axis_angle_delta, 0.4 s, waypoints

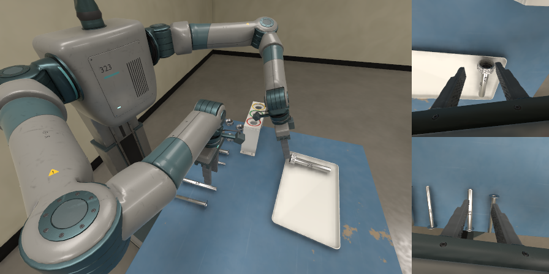R 467 -19 154, 0 0 -100, 15 -99 0, 47. L 652 294 98, 32 13 -94, -37 93 1, 63. Base. Camera 681 -342 690, -42 60 -68, 84 54 -4

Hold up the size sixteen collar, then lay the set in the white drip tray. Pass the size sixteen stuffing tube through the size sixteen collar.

right position: -0.2 -1.0 -1.1; rotation: 0.35 0.19 0.92 1.1
left position: -3.0 -2.4 6.0; rotation: -0.85 0.32 0.42 28.8
base: 0.0 0.0 0.0
